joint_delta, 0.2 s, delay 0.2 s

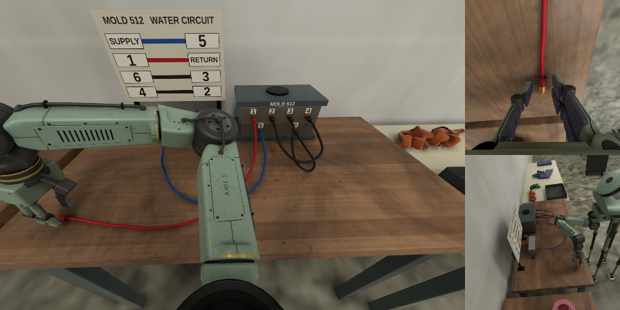R joints 1 105 -72 108 103 -90 29, 484 425 46, 4 24 -97, -99 14 0, 36. Torso joints 558. Base. Head -2 40. Camera 241 -3 417, 76 -3 -64, -4 -100 0

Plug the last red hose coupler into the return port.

R505482480517483518500500 B500500500
